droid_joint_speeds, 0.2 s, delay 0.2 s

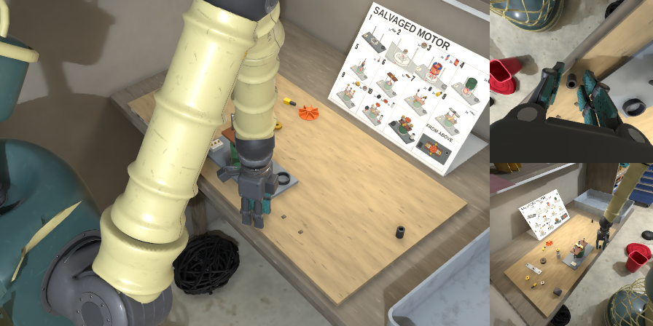R joints 151 7 8 136 -33 -19 -67, 509 -192 38, 0 0 -100, 98 20 0, 36. Torso joints 592. Base. Camera -227 -681 1068, 58 41 -70, 55 -83 -3

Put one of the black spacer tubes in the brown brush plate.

[0.00, 0.00, 0.00, 0.00, 0.00, 0.00, 0.00, 1.00, 0.000, 0.000, 0.000, 0.00]
